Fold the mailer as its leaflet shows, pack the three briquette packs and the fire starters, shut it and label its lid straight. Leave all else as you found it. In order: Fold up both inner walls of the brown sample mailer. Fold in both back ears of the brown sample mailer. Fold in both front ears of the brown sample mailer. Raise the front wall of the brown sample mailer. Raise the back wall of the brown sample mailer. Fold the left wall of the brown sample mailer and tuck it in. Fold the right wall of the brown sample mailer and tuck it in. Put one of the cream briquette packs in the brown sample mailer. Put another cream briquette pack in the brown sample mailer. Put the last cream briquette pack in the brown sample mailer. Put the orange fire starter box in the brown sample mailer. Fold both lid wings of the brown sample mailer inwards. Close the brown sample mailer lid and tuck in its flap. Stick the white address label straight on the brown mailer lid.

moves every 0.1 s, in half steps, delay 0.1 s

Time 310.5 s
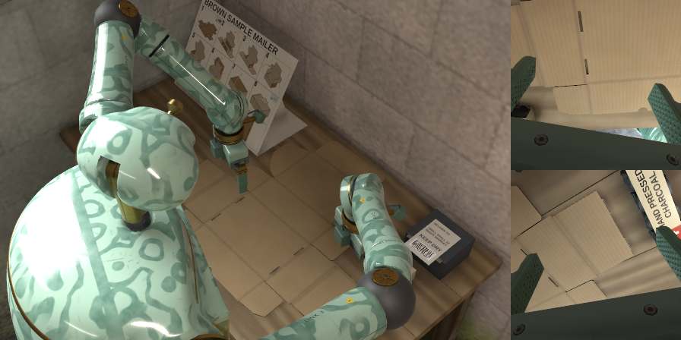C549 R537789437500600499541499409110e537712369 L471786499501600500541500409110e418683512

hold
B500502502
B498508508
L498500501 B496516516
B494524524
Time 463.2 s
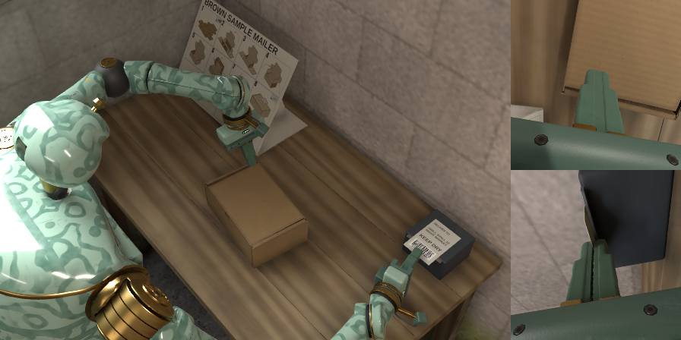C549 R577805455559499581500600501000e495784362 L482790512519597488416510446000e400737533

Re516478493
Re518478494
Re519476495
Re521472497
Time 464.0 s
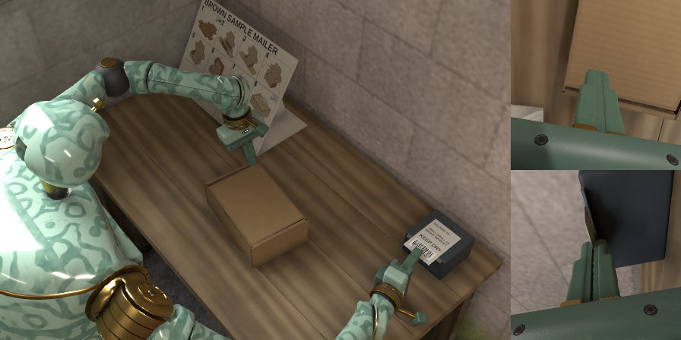C549 R578805454560499580500600501000e502775360 L482790512519597488416510446000e400737533

R478438492
R463426495
R441428505e482504453
R422440518501498498500e497484463
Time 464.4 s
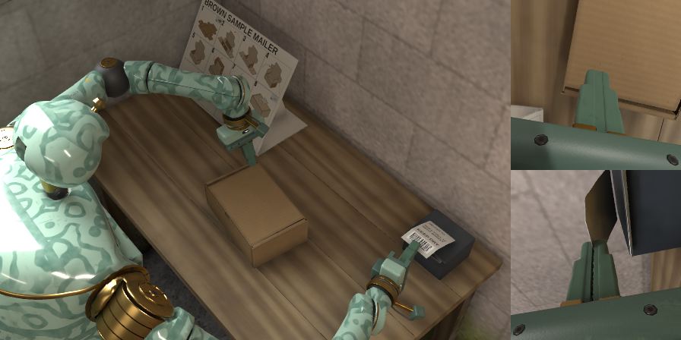C549 R574795453560500580500600500000e501774352 L482790512519597488416510446000e400737533

R411450525
R410458527
R409468525500502500500
R407478527499502502500
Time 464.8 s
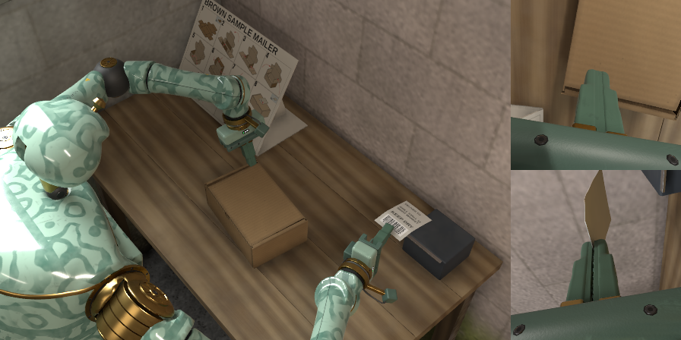C549 R557784458559500581500600500000e502769346 L482790512519597488416510446000e400737533

R406490526497504503500
R406496526497504503500
R406500526497504503500
R406500528497504503500
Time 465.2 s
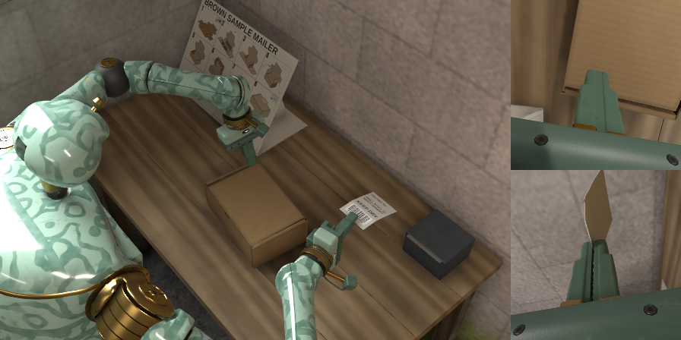C549 R539782462561502579498600499000e502769347 L482790512519597488416510446000e400737533

R404500527497506503500e482550540
R404500527499506504500
R406500526499506504500
R406500526497506503500
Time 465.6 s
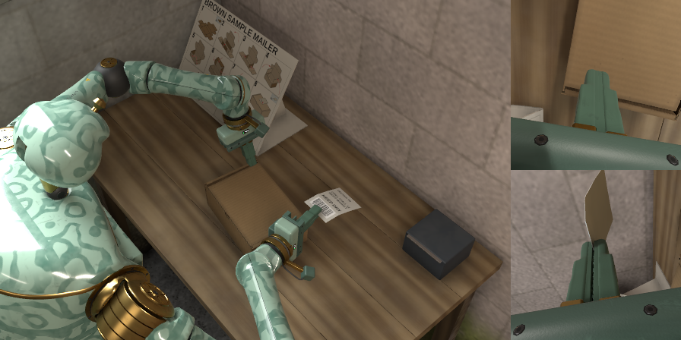C549 R519782468564505577495600497000e499779356 L482790512519597488416510446000e400737533

R406502526497506503500
R404502527496506505500
R404500527498504506500
R410500524499504504500
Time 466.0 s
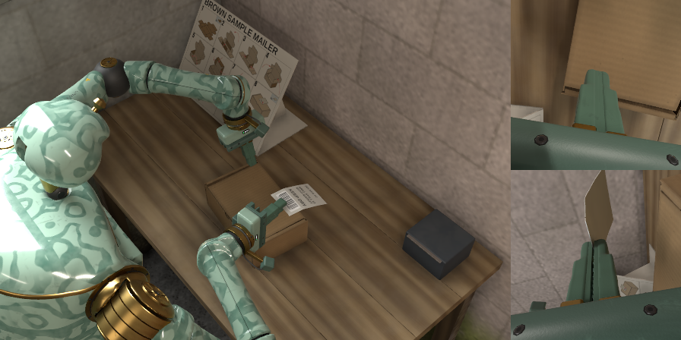C549 R497782474567509574492600495000e490790368 L482790512519597488416510446000e400737533

R418502520497504503500
R428502518497504503500
R446500515499504502500
R459500512e466514529
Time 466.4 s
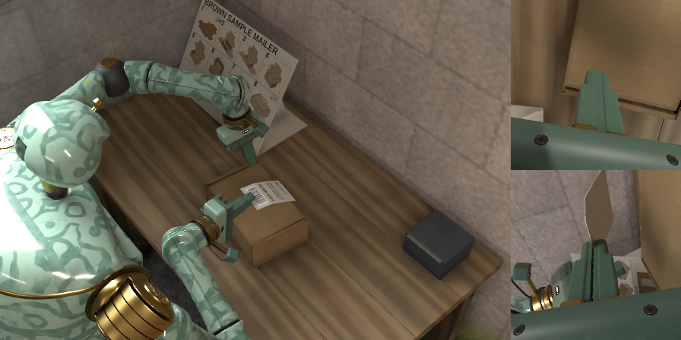C549 R480782478568512572489599493000e478800380 L482790512519597488416510446000e401737533

R475498505
hold
R498500499499500502500
hold
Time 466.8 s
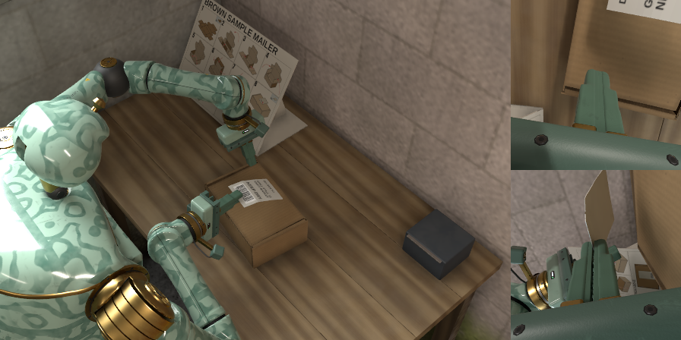C549 R474782480569513571489599493000e473802384 L482790512519597488416510446000e400737533

hold
R502526504 L516500472
R504550508 L535502443
R505558507 L545504428
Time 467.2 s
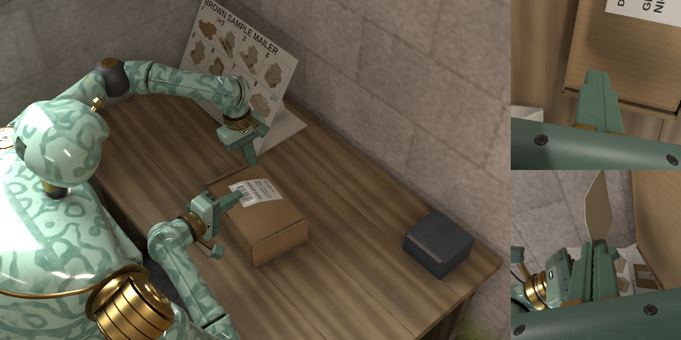C549 R475784480569513571488599493000e473802383 L483790510519597487417510446000e402737532

R503552505 L542504428
R500540503 L534502440
R500532500 L527502455e530494473
R500526500 L515512473
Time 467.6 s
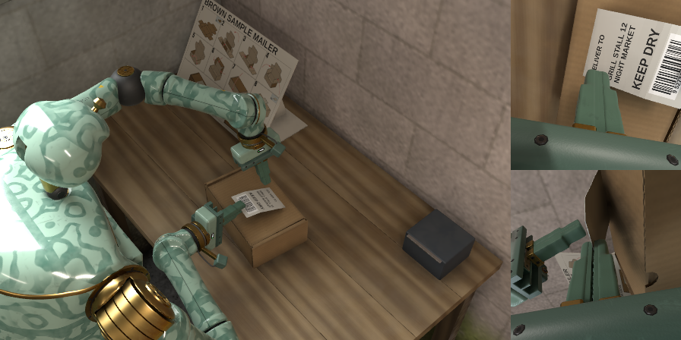C549 R475795482569513571488599493000e473802381 L491791496519597487416509446000e412737525

R500524500 L506524490
R499514502 L498532499
L498532499
R498500499 L498530499
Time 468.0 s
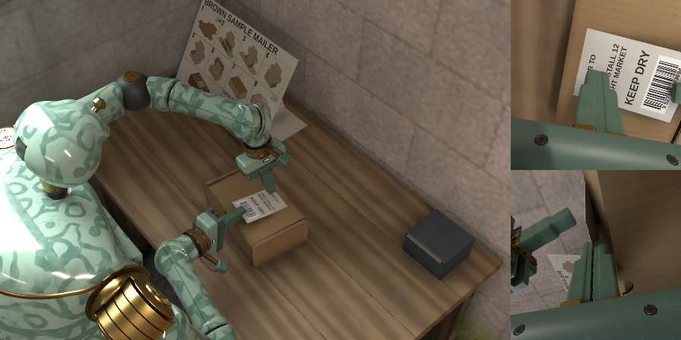C549 R476800482569513571488599493000e473802380 L493795493519597487416509446000e415738522

L500528500
L500520500
L498514499
L498512499
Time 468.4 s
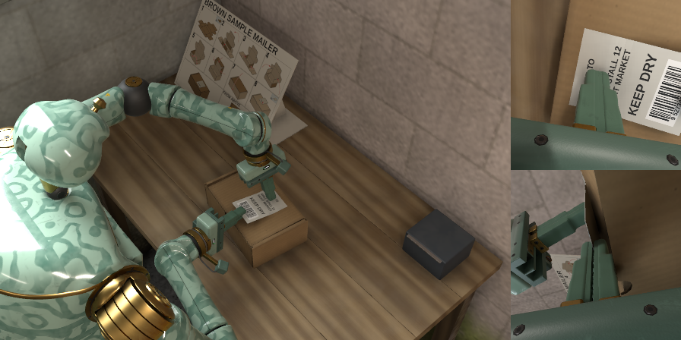C549 R475800482569513571488599493000e473802380 L494801493519597487416509446000e415742522

L498514499
L498514499500500500500
hold
hold
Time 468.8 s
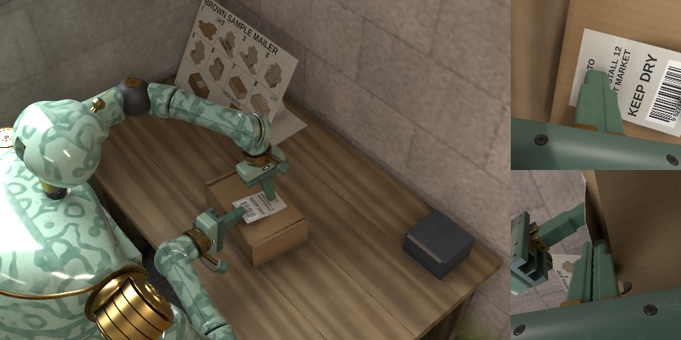C549 R475800482569513571488599493000e473802380 L494801493520597488417510446000e415742522

R500496500500500500510
R500494500500500500509
hold
R498498496
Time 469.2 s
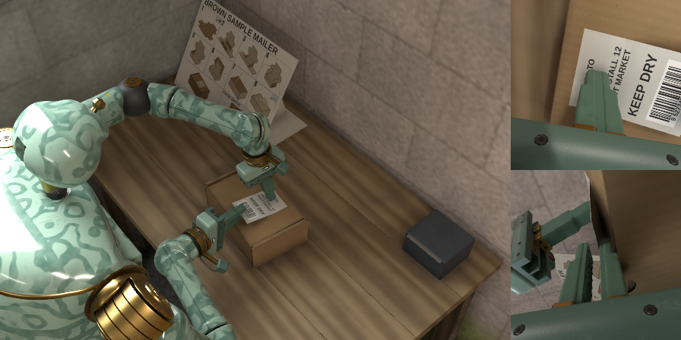C549 R475799482569513571488599493008e473802380 L493801493520597488417510446000e415742522

R495498475
R493498450500498500500e512496455
R502496432500492500500 L500514500
R520492426501488498500 L498512499
